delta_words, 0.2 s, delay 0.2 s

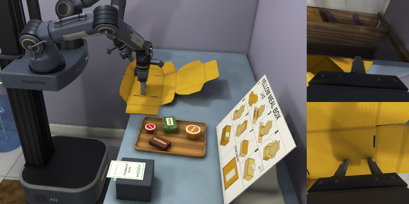R -37 778 1373, 0 100 0, -7 0 -100, 60. L -92 776 1655, 53 84 -6, 10 0 100, 0. Base. Camera 1593, 1 53 85, 100 -2 0

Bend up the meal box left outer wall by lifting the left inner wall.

R left 2 down 6 tipaway 0 open 1 L left 8 down 50 away 11 tipright 2 B500500500
